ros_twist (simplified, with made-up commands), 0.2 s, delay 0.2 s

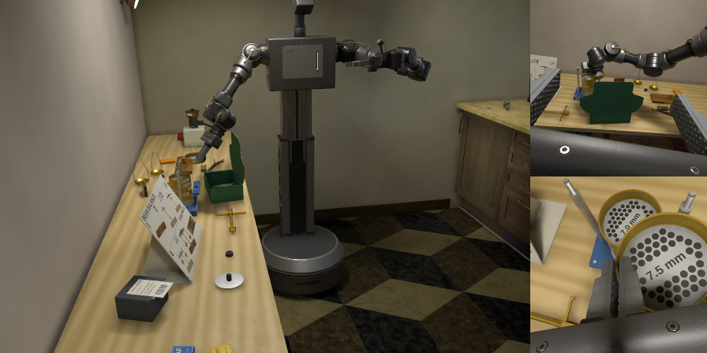R 608 -545 1031, 28 -60 -75, -91 -42 1, 4. L 454 170 1387, 1 -100 -7, -99 -1 -13, 110. Base. Camera 2536 -420 1637, -93 8 -35, 10 99 -3

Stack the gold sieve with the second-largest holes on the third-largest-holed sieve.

right_twist: {linear: {x: 0.069, y: -0.137, z: -0.074}, angular: {x: -0.01, y: -0.04, z: 0.25}}
right_gripper: {position: 0.000}
left_twist: {linear: {x: 0.000, y: 0.000, z: 0.000}, angular: {x: 0.00, y: 0.00, z: 0.00}}
left_gripper: {position: 0.110}
cmd_vel: {linear: {x: 0.000, y: 0.000}, angular: {z: 0.00}}
